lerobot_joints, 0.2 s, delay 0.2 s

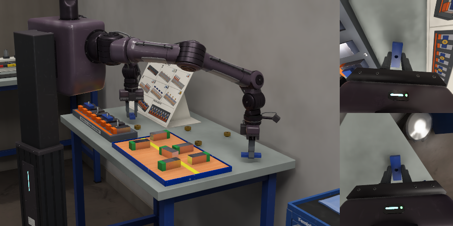R joints 93 71 -121 62 -64 14 -44, 438 -601 21, 0 0 -100, -79 -62 0, 26. L joints 93 26 -116 96 -65 0 32, 466 105 25, 0 0 -100, 80 -59 0, 26. Torso joints 790. Base. Camera -1169 -1711 744, 69 66 -28, 69 -72 0
{"right_j1.pos": 93.1, "right_j2.pos": 71.4, "right_j3.pos": -121.4, "right_j4.pos": 62.2, "right_j5.pos": -64.5, "right_j6.pos": 13.8, "right_j7.pos": -44.4, "right_grip.pos": 23, "left_j1.pos": 93.2, "left_j2.pos": 26.4, "left_j3.pos": -116.2, "left_j4.pos": 95.8, "left_j5.pos": -64.9, "left_j6.pos": 0.3, "left_j7.pos": 32.4, "left_grip.pos": 23, "t1.pos": 789.6, "forward.pos": 0.0, "left.pos": 0.0, "turn_left.pos": 0.0}

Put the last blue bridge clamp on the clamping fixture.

{"right_j1.pos": 97.9, "right_j2.pos": 80.8, "right_j3.pos": -115.8, "right_j4.pos": 90.7, "right_j5.pos": -71.7, "right_j6.pos": 0.9, "right_j7.pos": -20.7, "right_grip.pos": 13, "left_j1.pos": 101.0, "left_j2.pos": 45.7, "left_j3.pos": -115.1, "left_j4.pos": 118.1, "left_j5.pos": -71.5, "left_j6.pos": -1.4, "left_j7.pos": 48.1, "left_grip.pos": 13, "t1.pos": 787.9, "forward.pos": 0.0, "left.pos": 0.0, "turn_left.pos": 0.0}
